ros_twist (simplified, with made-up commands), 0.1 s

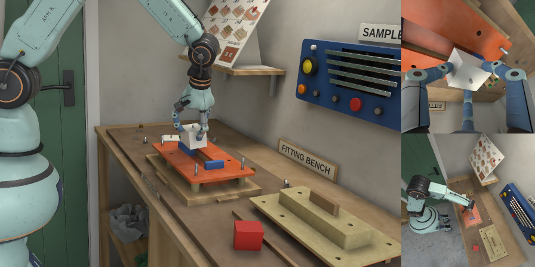R 456 -60 149, 7 30 -95, -2 95 30, 58, tips 0 -38 145, 32 18 146, -32 18 146. Base. Camera -24 -1075 475, 43 86 -29, 90 -43 6

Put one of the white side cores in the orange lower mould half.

twist: {linear: {x: 0.001, y: 0.002, z: -0.069}, angular: {x: -0.23, y: -0.02, z: 0.00}}
gripper: {position: 0.044}
thumb: {thumb_x: 0.000, thumb_y: 0.000, thumb_z: 0.000}
index: {index_x: 0.000, index_y: 0.000, index_z: 0.000}
middle: {middle_x: 0.000, middle_y: 0.000, middle_z: 0.000}
cmd_vel: {linear: {x: 0.000, y: 0.000}, angular: {z: 0.00}}
